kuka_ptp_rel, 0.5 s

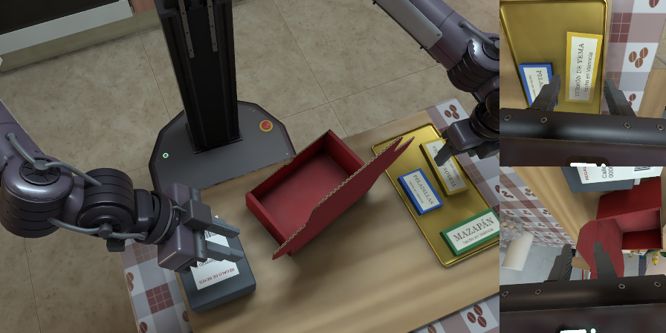R joints 9 35 -25 97 -56 -18 6, 469 -82 210, 28 65 -71, -96 15 -25, 30. L joints 0 1 27 82 -4 -82 -25, 407 398 79, 0 0 -100, 3 100 0, 60. Torso joints 916. Base. Camera 625 -102 840, -39 12 -91, 31 95 0

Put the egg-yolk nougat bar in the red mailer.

R: PTP_REL {A1 26.83, A2 -5.79, A3 -15.14, A4 -26.32, A5 -18.75, A6 11.99, A7 -4.68}
L: PTP_REL {A1 -0.16, A2 -0.10, A3 0.06, A4 0.30, A5 -0.03, A6 -0.07, A7 -0.03}
